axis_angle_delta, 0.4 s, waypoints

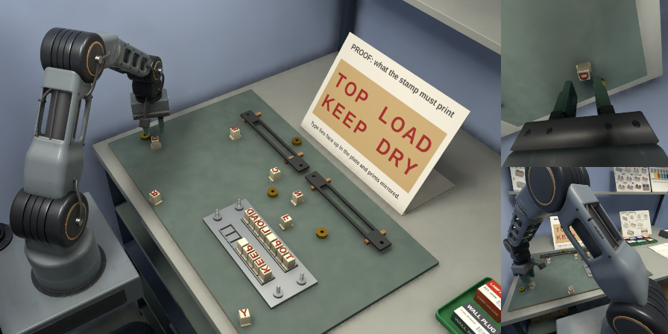R 413 315 80, 0 0 -100, -93 36 0, 30. Base. Camera -12 -851 1070, 39 62 -69, 84 -54 0

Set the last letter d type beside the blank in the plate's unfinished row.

position: 0.1 0.3 -3.7; rotation: 0.82 -0.27 -0.51 0.1
base: 0.0 0.0 0.0
